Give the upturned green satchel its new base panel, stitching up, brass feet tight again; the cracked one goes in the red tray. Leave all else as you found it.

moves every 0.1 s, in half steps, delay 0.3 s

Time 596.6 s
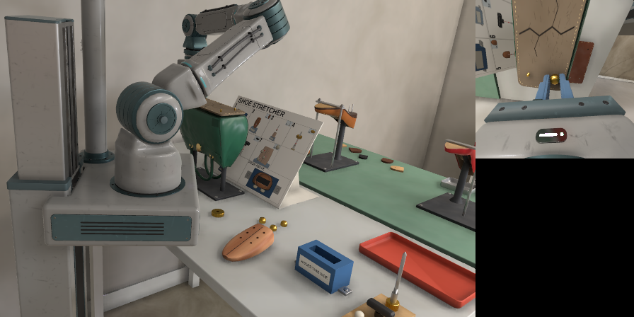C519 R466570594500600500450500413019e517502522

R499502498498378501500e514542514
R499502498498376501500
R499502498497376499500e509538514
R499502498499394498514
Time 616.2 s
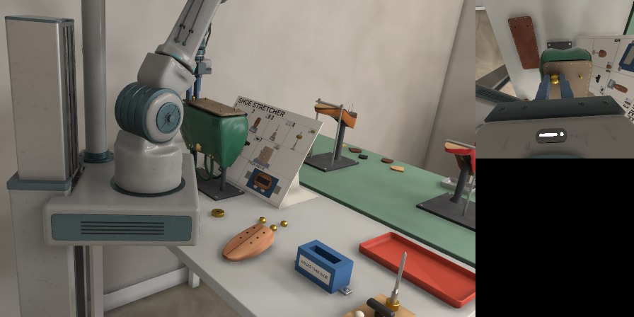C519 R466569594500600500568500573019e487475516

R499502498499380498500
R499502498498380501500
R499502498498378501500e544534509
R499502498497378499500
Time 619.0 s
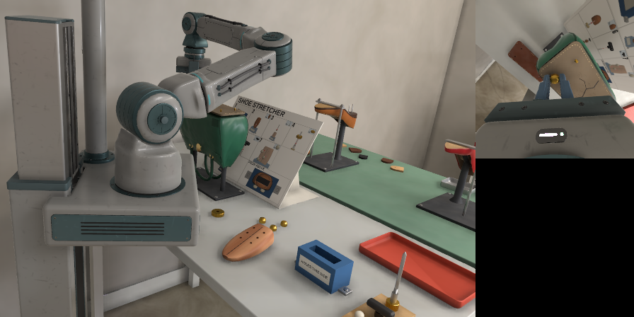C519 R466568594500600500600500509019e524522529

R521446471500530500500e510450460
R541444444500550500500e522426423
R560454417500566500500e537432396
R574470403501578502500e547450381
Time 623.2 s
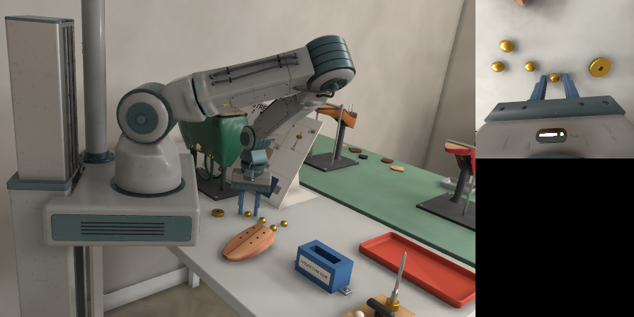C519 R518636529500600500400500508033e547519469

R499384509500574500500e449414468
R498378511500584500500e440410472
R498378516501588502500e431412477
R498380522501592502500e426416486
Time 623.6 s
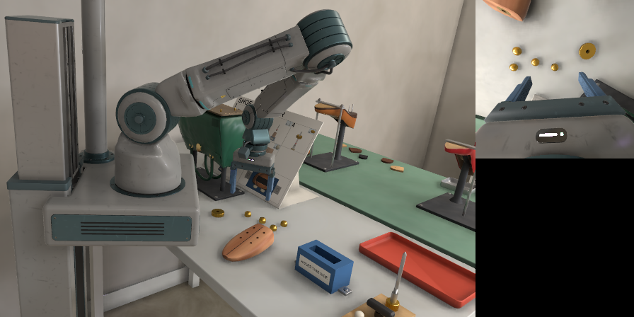C519 R518623529500600500405500530095e541506464

R494380530500596500500e421420496
R486384537500596500500e420424509
R476390548501596502500e417430523
R465400559501594502500e417438540
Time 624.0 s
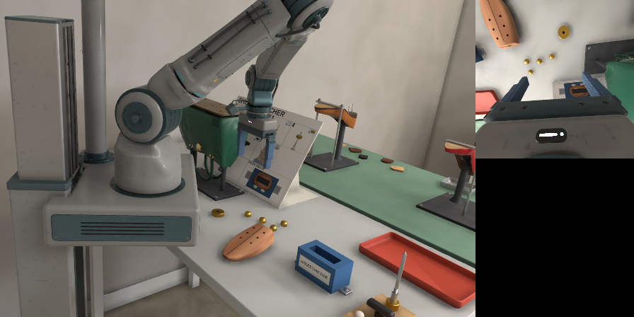C519 R518597532500600500439500579109e526487459

R452412572500592500500e420448554
R442430584502586499500e430460568
R436446589502580499500e442474573
R433458594503574501500e461490577
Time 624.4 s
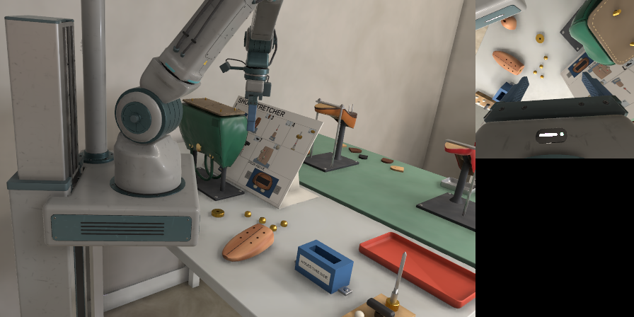C519 R513571542500600500514500599109e509472464

R430472597501560502500e481504580
R429488600500534500500e503518587
R432506592e516528586
R448528576e519534576
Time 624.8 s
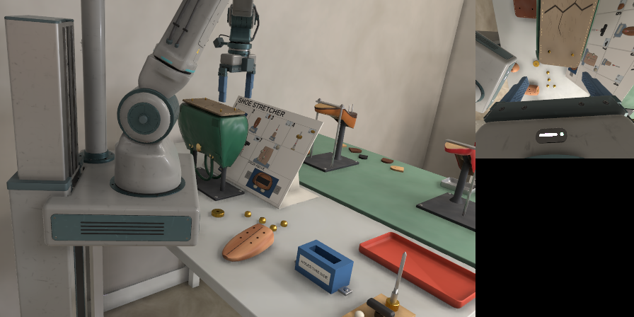C519 R500558561500600500567500574109e496466479

R464542552e515530561
R482544526e512520536
R495534508e508510516
Re505504502
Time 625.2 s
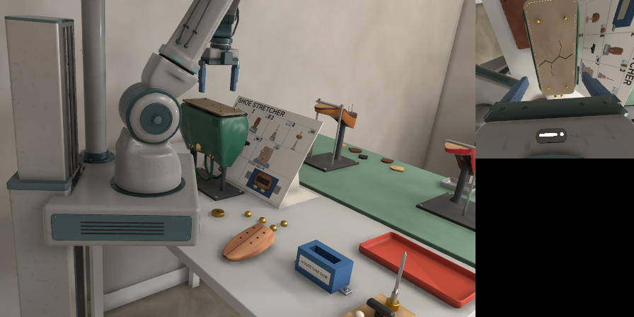C519 R486559580500600499578501563109e498471497

hold
R499500498
hold
R500504500
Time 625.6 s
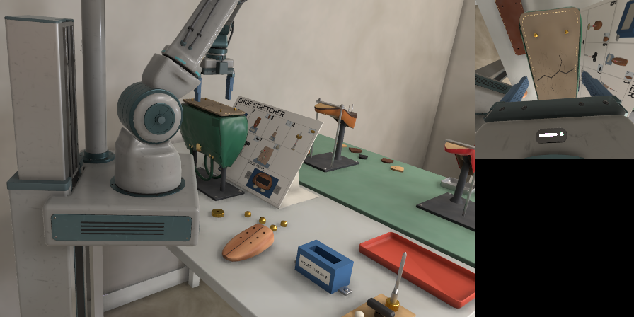C519 R484566583500600499578500563109e500475503

R500516500
R498528501502500499500
R498530501
R500522500
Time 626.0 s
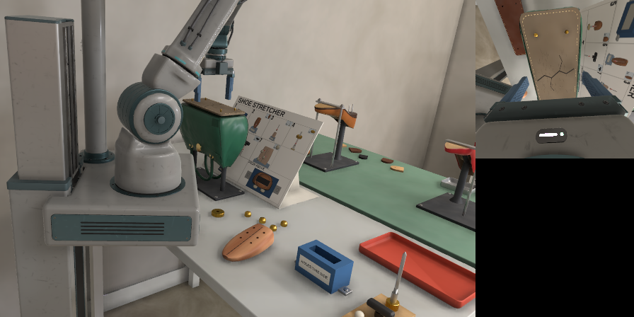C519 R484566583500600500578500563109e500475503

R500512500
hold
hold
R502500499500500500460
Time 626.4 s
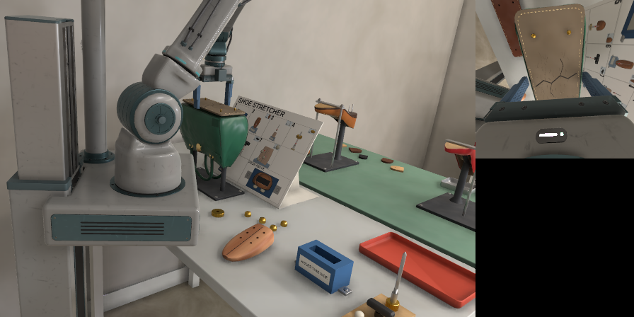C519 R484572583500600500578499563109e501476505

R502500499500500500460
R500500500500500500460
R499500498500500500490
R499500498500500500490
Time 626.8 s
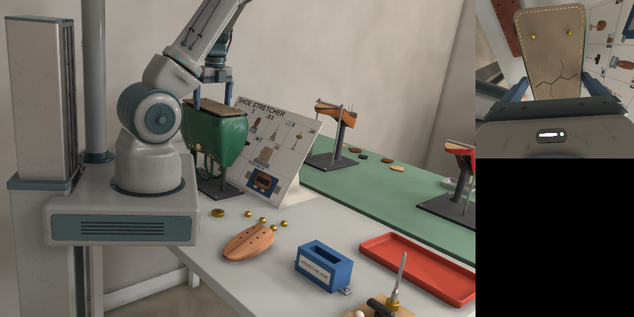C519 R484573583500600500578499563105e501476505

R499498498500500500490
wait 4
R500488500
R500476500
R501468497
R504466494e500492483
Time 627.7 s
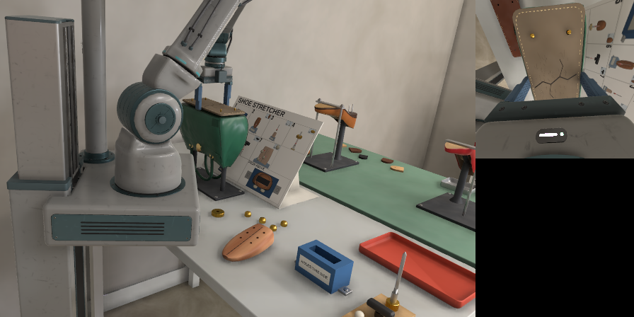C519 R484572583501600501578499563099e501476505

R521458481
R544452464
R568456442498502501500
R586468429e499476423
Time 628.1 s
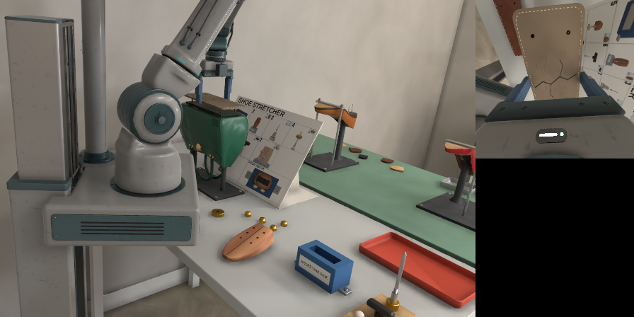C519 R484567583501600500577499563099e500474502

R597486422e503484424
R600500419e506488431
R596514420e509494441
R597522422e514500447
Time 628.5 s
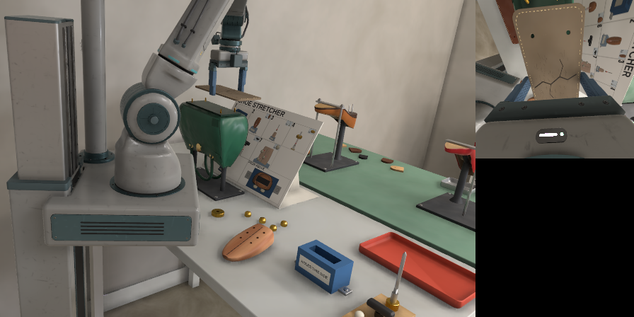C519 R497558572500600500578500563099e499469489

R597532422e520508452
R597536424500502500500e526512456
R595540425e532516460
R594542428e537520462
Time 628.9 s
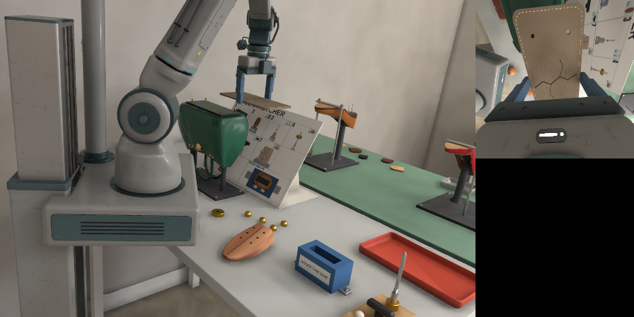C519 R518560555500600500578500563099e501468476

R594546428e541526463
R592548428e544532464
R592550428e545536466
R593550430e545538468
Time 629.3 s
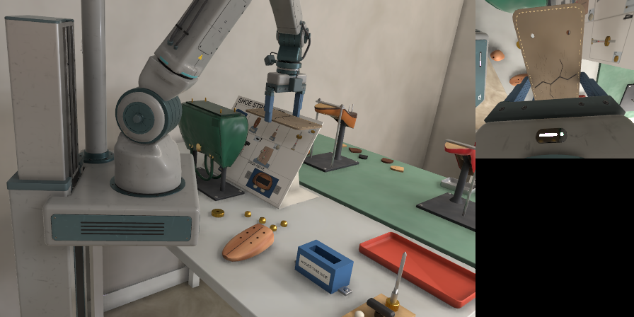C519 R538569540500600501578500562099e508471466

R593552430499502498500e548542469
R593552430e548546469
R591552431e546552470
R592554433
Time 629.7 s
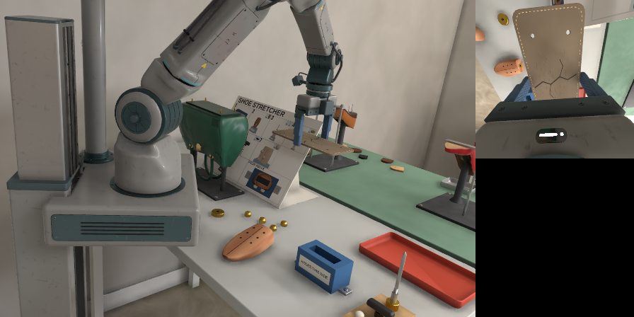C519 R558579525500600501578500562099e517479459

R592554433
R592554433500502500500
R590556433e545566477
R590558433e545572477
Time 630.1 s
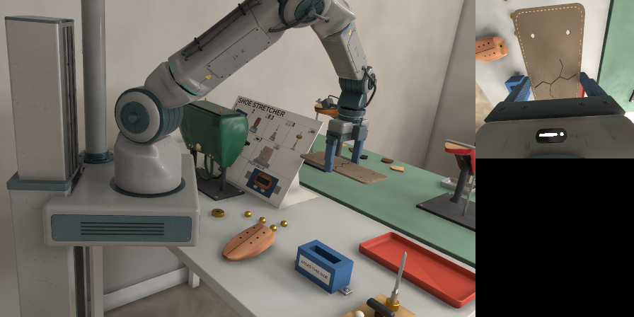C519 R576590512500600500579500561099e527489452

R590558433e542576482
R591560435e541580489
R588564439e539586496
R583570443e537590501
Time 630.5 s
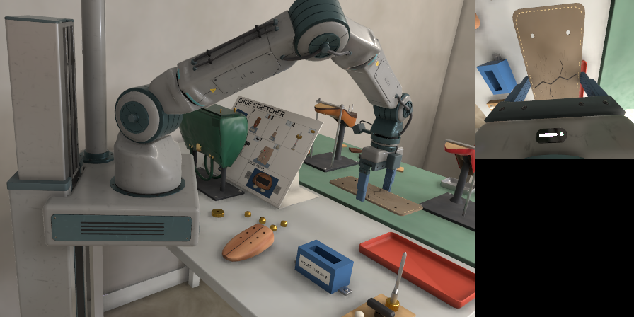C519 R597603496499600501579500561099e537503446

R568572453e532588505
R551570465
R530558482
R511542496
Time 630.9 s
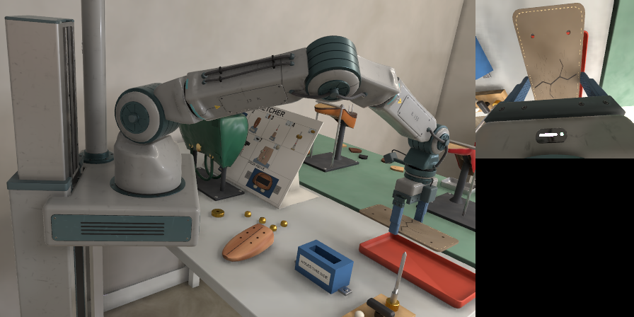C519 R616617483499600501580500561099e545522445

R501520502499500498500
R501506502
hold
hold
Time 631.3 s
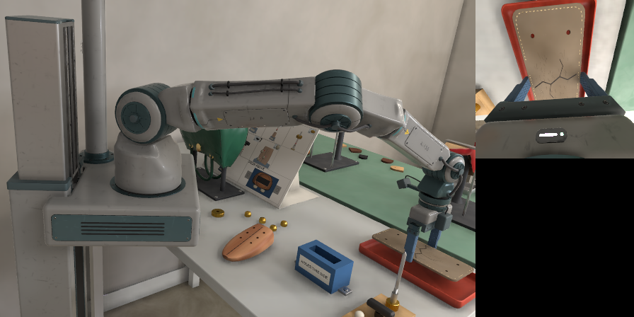C519 R623629478500600501580500561099e549535446

hold
hold
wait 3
R502502495
R506510487498502501500
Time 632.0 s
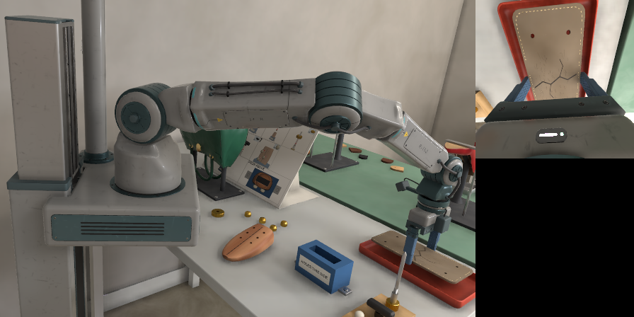C519 R623631478500600501580500561099e549535447

R506518487
R502522495
R499520498
R499518498
R502512499
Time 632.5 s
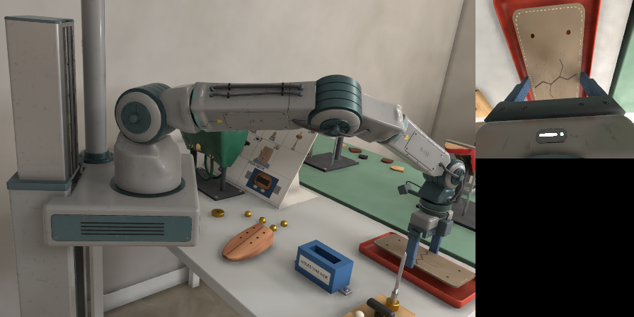C519 R624633476500600500580500560099e550537447

R500504500
hold
hold
hold
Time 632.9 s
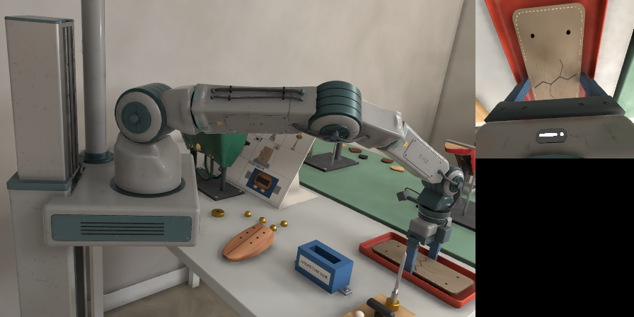C519 R624637476500600500580500560099e550540448

hold
R500500500500500500514
R500500500500500500505
hold
hold
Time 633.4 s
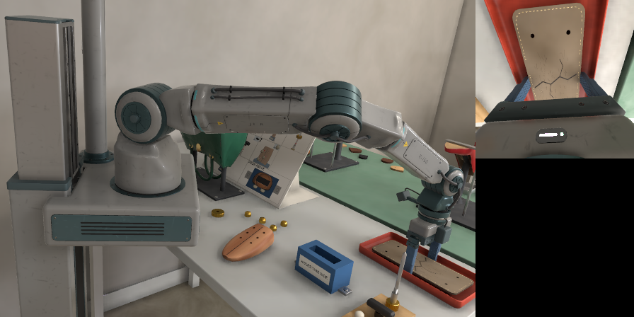C519 R624637476500600500580500560099e550539448

R500490500
R500474500
R497456503e495474491
R491444510
R489452511e490454502
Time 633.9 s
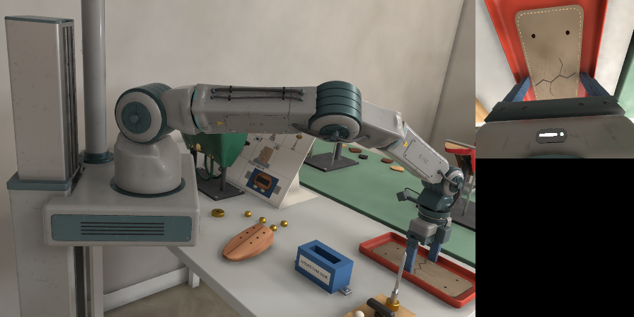C519 R624637476500600500580500560104e550539448

R492476507e496458523
Re499464541
R500500500e500468549
Re500474549
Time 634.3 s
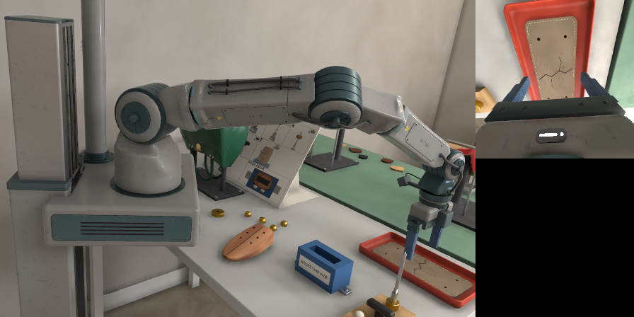C519 R623626477500600500580500560104e548531447

Re499478548
Re500482549
Re498486552
Re498490552
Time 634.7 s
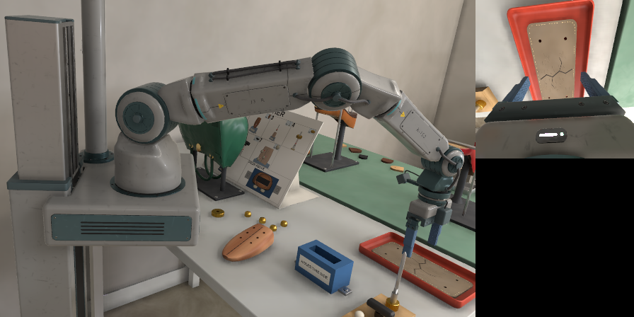C519 R622626478500600500580500560104e548525456

R500498500e498492550
Re498496550
Re497500553
Re497504553
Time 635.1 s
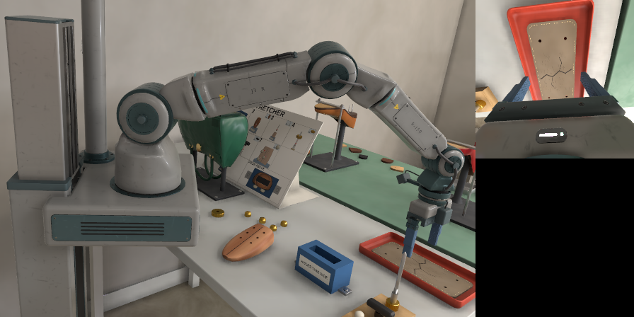C519 R622626478500600500580500560104e548521467

Re496506551
Re496510551
R501500502e496514551
Re496520551
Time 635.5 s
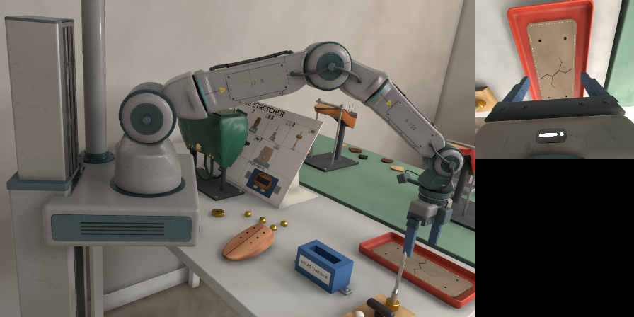C519 R622626477500600500580500560104e547521477

Re495522549
R485480512500500500506e485496551
R462444534502498499500e464444552
R438420551
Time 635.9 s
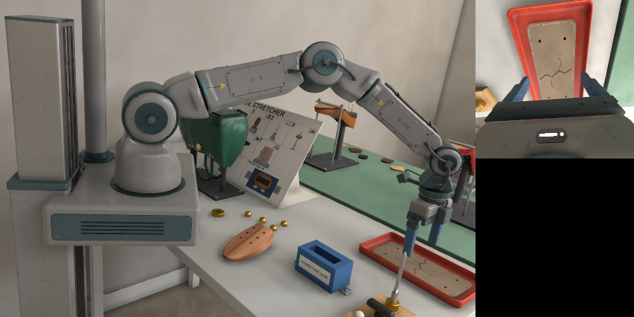C519 R623626478500600500580500560104e546524488

R423414557
R417420557
R413422557499498503500
R410426556
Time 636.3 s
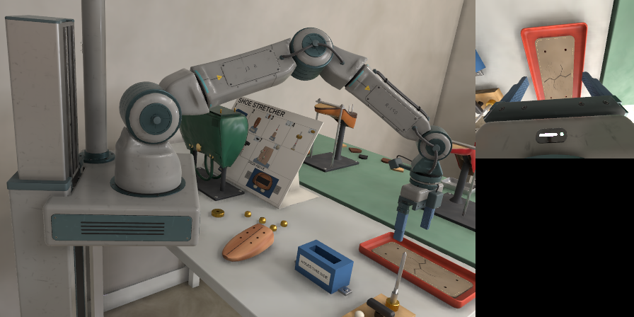C519 R616616484501600501580499560110e540515499

R406430555
R401432555
R400434553501498502500
R398438552
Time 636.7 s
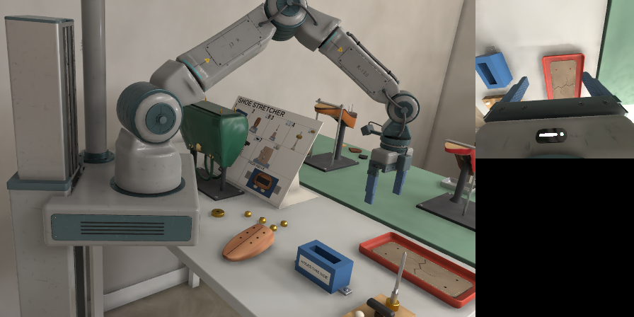C519 R598599496501600500579499561110e523495507

R396440548498498501500e399438498
R392442548498498501500e396444491
R390446548499498503500
R389450545499498503500
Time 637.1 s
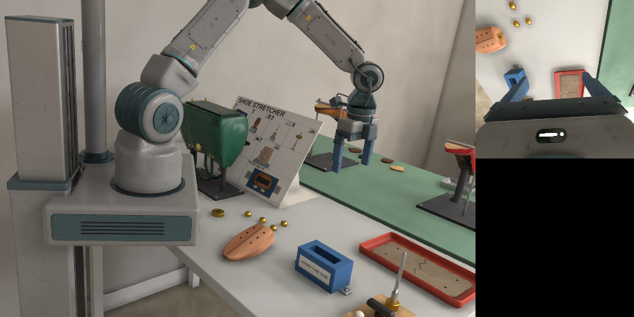C519 R577586507501600501579499562110e503479509

R388452543
R386456544500498500500
R386460544
R383464542499498503500
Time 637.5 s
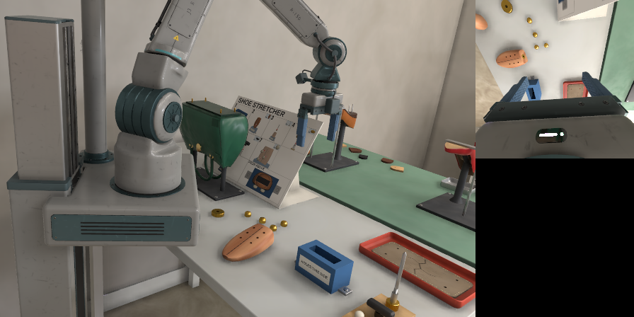C519 R554574517500600500578499563110e481467504

R381468541499498503500
R381474541
R381478541500498500500
R379484542
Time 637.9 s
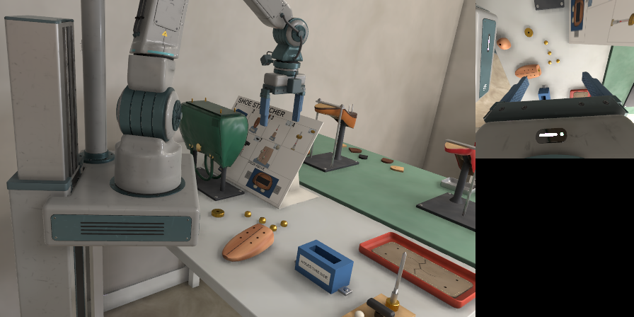C519 R530565526500600500577500564110e466459487

R377490543501496502500
R377500543
R378508545
R380518546500498500500
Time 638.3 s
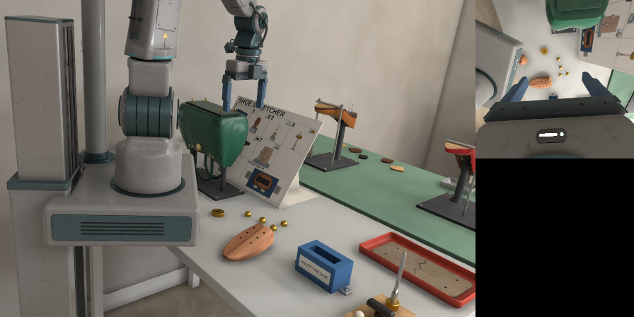C519 R504560535501600500576499565110e464457470

R382528545
R386540548501498502500
R391550550
R400564551501498502500
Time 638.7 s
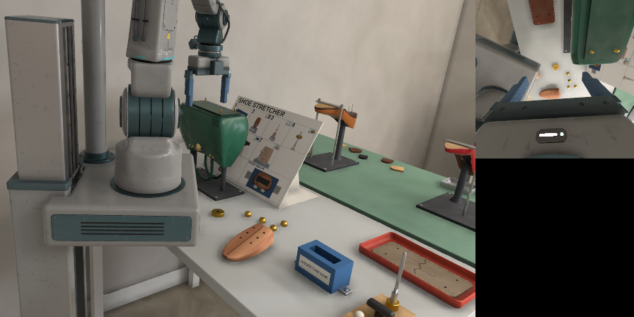C519 R479562543501600500575500566110e462457470

R409576552e442520595
R418586555501498502500
R428594558
R443602558
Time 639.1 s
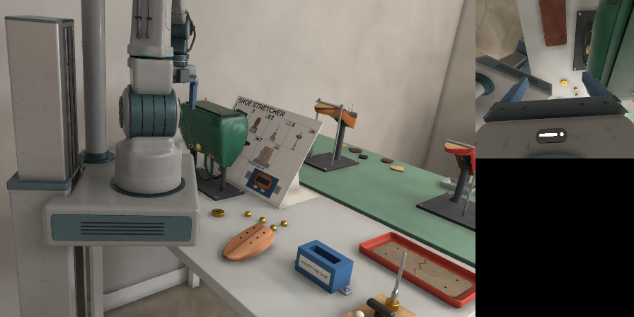C519 R456572553500600500574500567110e455458484

R456608558502498499500
R468612557
R477616558503498501500
R489612556
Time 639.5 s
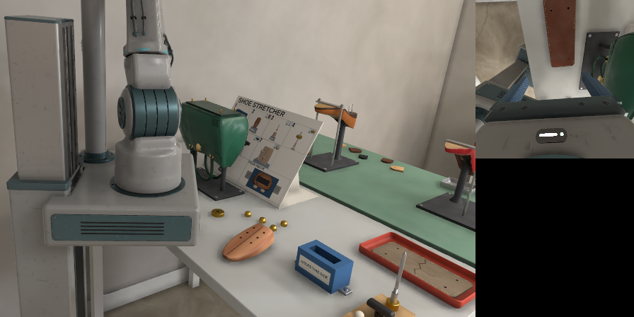C519 R440591564500600499574500567110e442466506

R498602550501498502500
R502582538
R504560522
R503536507
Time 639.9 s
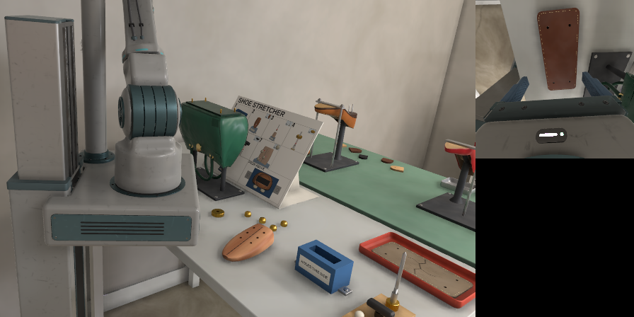C519 R435612575500600500573500568110e435482528

R503516501
hold
hold
hold
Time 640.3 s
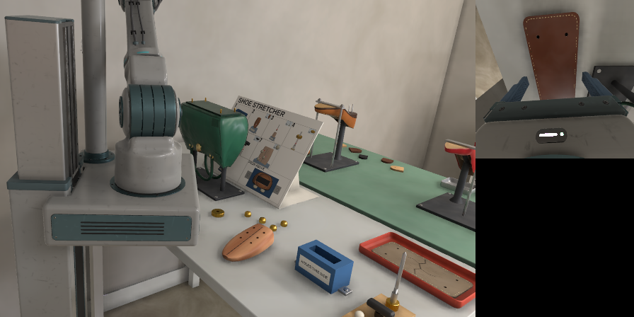C519 R435628581500600499573501569110e435492538

hold
R502514499500502500500
R503530497
R501536497
R500530500
